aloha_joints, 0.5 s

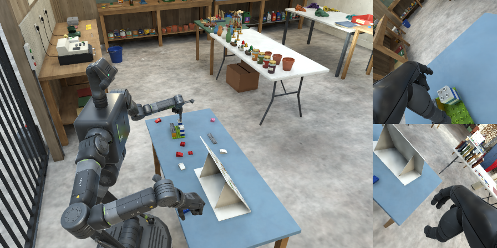R joints 26 79 -11 102 96 -72 -21, 420 -419 368, 0 0 -100, 82 58 0, 48, tips 14 15 124, 24 78 125, 6 78 125, -10 40 66, -22 39 60. L joints 1 43 21 79 3 -89 78, 297 686 117, 0 1 -100, 22 -98 -1, 71, tips 15 12 123, 16 -105 124, 6 -43 77, -10 -40 66, -21 -39 59. Torso joints 389. Base. Camera 458 -1118 1260, -5 83 -56, 100 4 -3
[0.014, 0.748, 0.360, 1.378, 0.047, -1.554, 1.368, 0.74, 0.015, 0.012, 0.123, 0.016, -0.105, 0.124, 0.006, -0.043, 0.077, -0.010, -0.040, 0.066, -0.021, -0.039, 0.059, 0.451, 1.380, -0.197, 1.775, 1.679, -1.253, -0.371, 0.50, 0.014, 0.015, 0.124, 0.024, 0.078, 0.125, 0.006, 0.078, 0.125, -0.010, 0.040, 0.066, -0.022, 0.039, 0.060, 0.389, 0.000, 0.000, 0.000]

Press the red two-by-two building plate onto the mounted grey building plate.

[-0.067, 0.772, 0.377, 1.474, 0.114, -1.522, 1.296, 0.50, 0.015, -0.004, 0.123, 0.015, -0.087, 0.121, 0.006, -0.043, 0.075, -0.010, -0.041, 0.066, -0.021, -0.039, 0.059, 0.446, 1.381, -0.196, 1.776, 1.680, -1.249, -0.372, 0.50, 0.015, 0.016, 0.124, 0.024, 0.078, 0.125, 0.006, 0.077, 0.125, -0.010, 0.040, 0.066, -0.021, 0.039, 0.060, 0.390, 0.000, 0.000, 0.000]
